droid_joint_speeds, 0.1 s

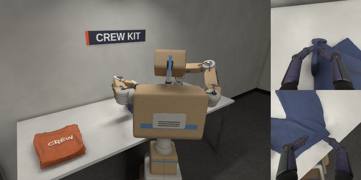R joints 121 16 -112 94 -70 7 -87, 492 -161 1000, 34 0 -94, -24 -97 -9, 40, tips 0 -29 146, 0 28 147. L joints 93 21 -113 73 -63 -34 -97, 597 312 861, 57 34 -75, 51 -86 1, 0, tips 0 8 146, 0 -9 147. Torso joints 472. Base. Camera -965 166 1633, 93 3 -37, 4 -100 1

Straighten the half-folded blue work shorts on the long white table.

[0.00, 0.01, 0.00, 0.00, 0.00, 0.00, 0.00, 0.68, 0.000, 0.000, 0.000, 0.000, 0.000, 0.000, -0.02, -0.09, 0.02, -0.12, -0.18, 0.00, 0.14, 1.00, 0.000, 0.000, 0.000, 0.000, 0.000, 0.000, 0.000, -0.036, 0.055, -0.12]
